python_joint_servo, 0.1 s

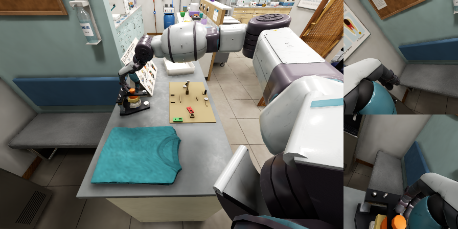R joints 122 66 -108 101 82 -45 16, 761 -362 144, 0 -2 -100, 92 39 -1, 39, tips 22 29 153, 34 88 154, 9 88 155. L joints 106 39 -45 106 61 -110 49, 721 175 466, 1 0 -100, -100 0 -1, 119, tips 22 14 152, 30 -130 154, 6 -130 154. Torso joints 486. Base. Head -47 45. Camera 168 -59 572, 48 -51 -71, -73 -68 0
right.servo_j([2.137, 1.155, -1.893, 1.760, 1.432, -0.780, 0.273])
right.gripper.move(0.039)
right.move_thumb(0.022, 0.029, 0.153)
right.move_index(0.034, 0.088, 0.154)
right.move_middle(0.009, 0.088, 0.155)
left.servo_j([1.851, 0.674, -0.784, 1.850, 1.058, -1.927, 0.847])
left.gripper.move(0.119)
left.move_thumb(0.022, 0.014, 0.152)
left.move_index(0.030, -0.130, 0.154)
left.move_middle(0.006, -0.130, 0.154)
torso.move(0.486)
base.move(0.000, 0.000, 0.000)
head.move(-0.818, 0.794)

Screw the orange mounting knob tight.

right.servo_j([2.080, 1.144, -1.829, 1.663, 1.746, -0.785, -0.237])
right.move_index(0.033, 0.088, 0.154)
left.servo_j([1.849, 0.674, -0.784, 1.848, 1.058, -1.926, 0.846])
